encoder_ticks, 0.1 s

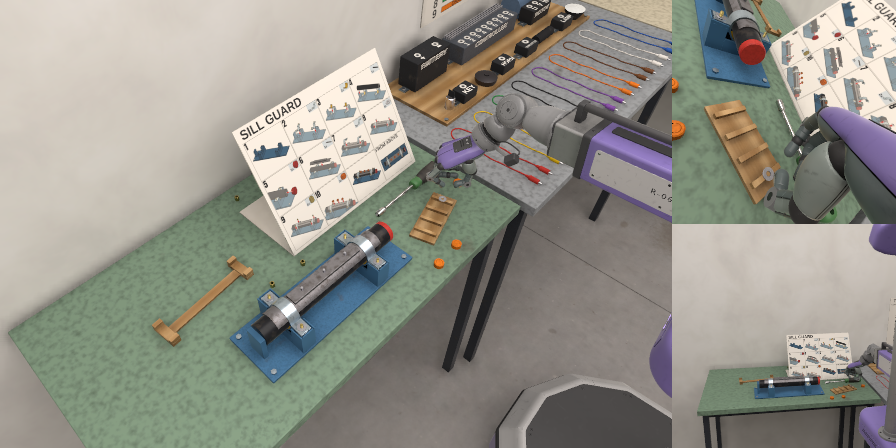R joints 9 84 43 31 -61 -58, 641 5 61, 0 0 -100, 77 64 0, 4, tips 17 31 104, 18 64 105, 7 36 87, -9 32 79, -18 32 70. Torso joints 668. Base. Camera 250 814 929, 45 -48 -75, -75 -66 -2
2147,3002,43,2401,1352,1383,4,17,31,104,18,64,105,7,36,87,-9,32,79,-18,32,70,668,0,0,2048

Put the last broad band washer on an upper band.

2148,2971,55,2411,1378,1363,4,17,31,104,18,64,105,6,36,87,-9,32,78,-18,33,70,668,0,0,2048
